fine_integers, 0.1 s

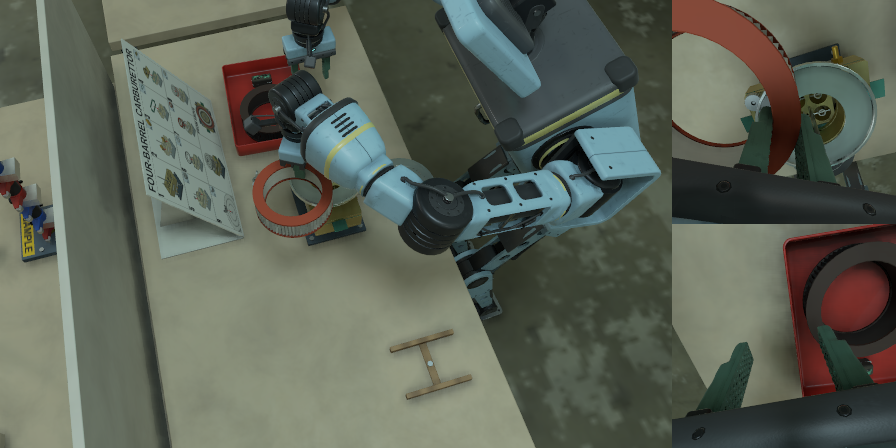R 448 -275 152, 0 1 -100, 100 1 0, 60. L 545 23 237, 1 0 -100, -50 -86 -1, 20. Base. Camera 664 686 1236, -13 -46 -88, -96 28 -1
44818,-27542,15236,-22032,-22320,-39,6009,54522,2347,23739,-30261,8183,-113,1999,0,0,0

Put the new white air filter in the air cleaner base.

44818,-27538,15233,-22034,-22322,-46,6009,51601,-488,26040,-30255,8199,-77,0,-1,15,3
